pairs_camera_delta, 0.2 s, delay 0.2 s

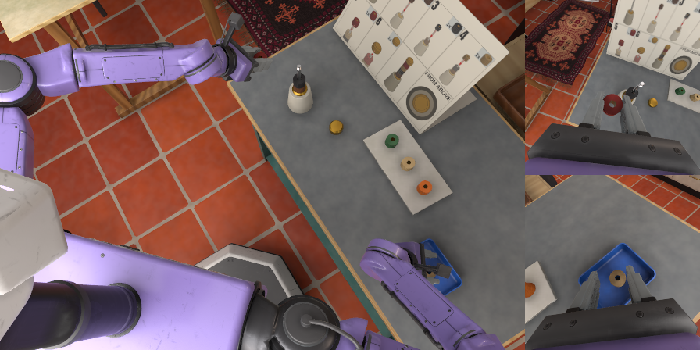R 395 219 949, 73 22 65, -3 96 -28, 48. L -5 -280 969, 59 -25 76, 66 69 -28, 31. Base. Camera 1070, -11 -29 -95

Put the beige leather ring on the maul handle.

R: position x=-4 y=-75 z=+19 rotation rx=-2.9 ry=-4.0 rz=-11.8 grip=+6 | L: position x=+0 y=+0 z=+0 grip=-10 | base forward=+0 left=+0 turn_left=+0.0
